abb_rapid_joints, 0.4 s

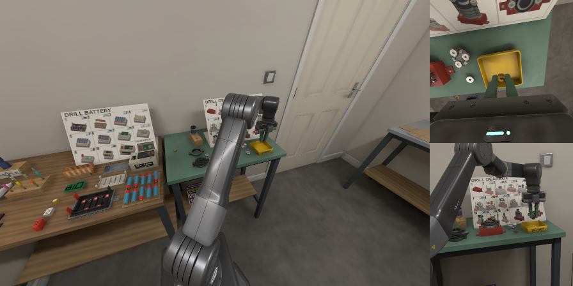R joints 40 55 42 0 84 -41, 532 -489 925, 0 0 -100, 0 -100 0, 16. Torso joints 370. Base. Camera -83 -25 1427, 78 -20 -59, -26 -97 0
MoveAbsJ [40.4,54.7,41.6,-0.2,83.7,-40.6], vmax, fine, tool0;
g_MoveTo 16.2;
Set_torso [369.9];
Set_base [0.0,0.0,0.0];

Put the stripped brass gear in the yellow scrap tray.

MoveAbsJ [40.4,54.9,42.5,-0.3,82.6,-40.7], vmax, fine, tool0;
g_MoveTo 12.6;
